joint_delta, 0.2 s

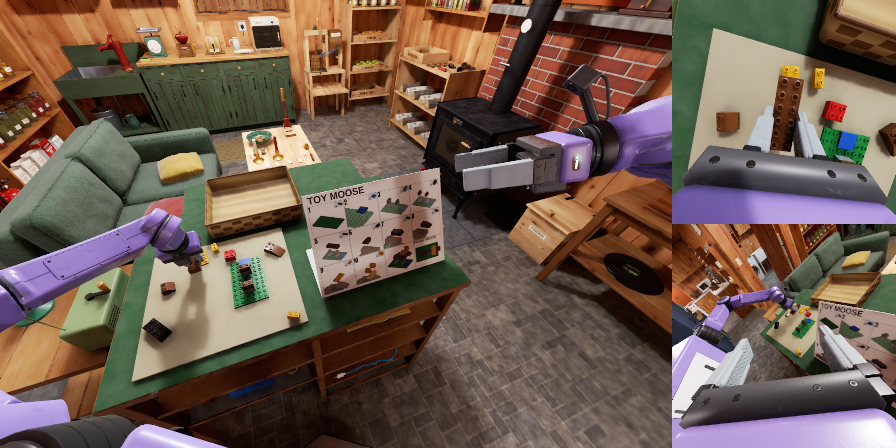R joints 112 60 89 98 140 73 -59, 490 -105 1314, -1 94 -33, 95 -10 -30, 94. L joints 105 88 59 103 48 74 38, 487 528 926, 29 22 -93, 60 -80 0, 31. Torso joints 799. Base. Camera 130 18 1519, 70 15 -70, 21 -98 0

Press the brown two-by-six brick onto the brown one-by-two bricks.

R500501500501500500500500 L512473500588452558580470 B500500500
